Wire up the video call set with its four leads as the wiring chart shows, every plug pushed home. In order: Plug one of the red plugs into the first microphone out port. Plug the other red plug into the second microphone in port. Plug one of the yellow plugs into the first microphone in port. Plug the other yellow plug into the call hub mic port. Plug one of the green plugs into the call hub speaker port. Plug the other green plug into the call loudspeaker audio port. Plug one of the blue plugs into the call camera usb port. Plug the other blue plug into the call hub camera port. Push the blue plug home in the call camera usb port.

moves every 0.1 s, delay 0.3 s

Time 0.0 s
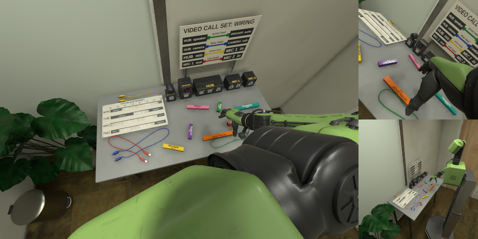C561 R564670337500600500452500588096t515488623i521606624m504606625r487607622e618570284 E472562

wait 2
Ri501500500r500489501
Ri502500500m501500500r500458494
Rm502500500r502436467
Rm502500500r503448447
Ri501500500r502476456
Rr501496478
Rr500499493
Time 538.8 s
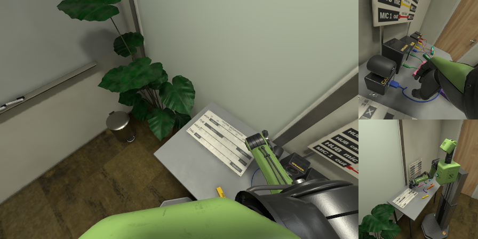C557 R609686303515599507573494432033t515523624i524571625m506571625r490541566e590620245 E491557

R494488476490485503500
R493489476490486503500
R493489476490486504500
R494489476490485504500
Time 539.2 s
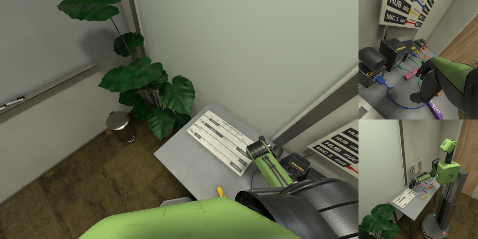C556 R607680293510599496587489452050t515514624i524579625m506579625r490541566e594616236 E491557

R494490476491485504500
R493490476491485504500
R493490476490486504500
R493490476490486504500
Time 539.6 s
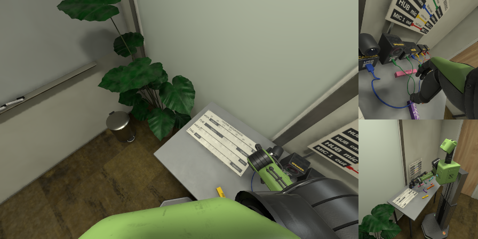C556 R605675282507598483596488474050t515514624i524579625m506579625r490541566e599611227 E491557

R493490476490486504500
R493490475490486504500
R492490475489487505500
R492490475488487505500
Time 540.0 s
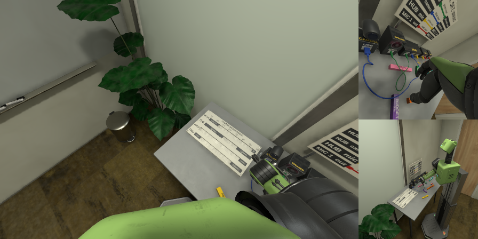C556 R602671271507595471600492497050t515514624i524579625m506579625r490541566e602604220 E491557

R492490474488487505500
R492490474488488505500
R492490474488488505500
R492490474488488506500
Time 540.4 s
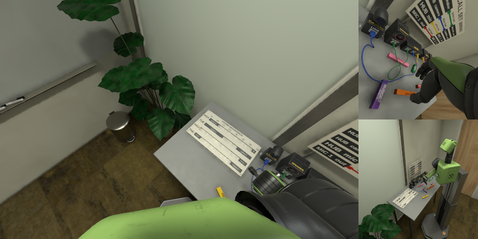C556 R599666259508590456598500518050t515514624i524579625m506579625r490541566e605597213 E491557

R492490473488488506500
R492490473488489506500
R492490474487489506500
R491490474487490507500
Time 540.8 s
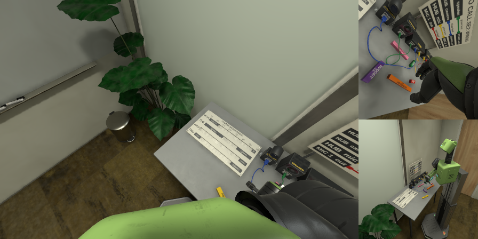C556 R596661247510581443593513535050t515514624i524579625m506579625r490541566e607590208 E491557

R492491475487491506500
R494494483491493505500
R496497491495496503500
hold
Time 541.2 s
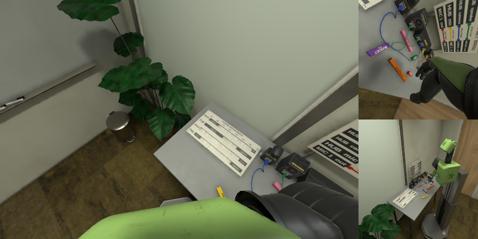C556 R593656235514570430584529546050t515514624i524579625m506579625r490541566e607585202 E491557

hold
R500500500
hold
hold
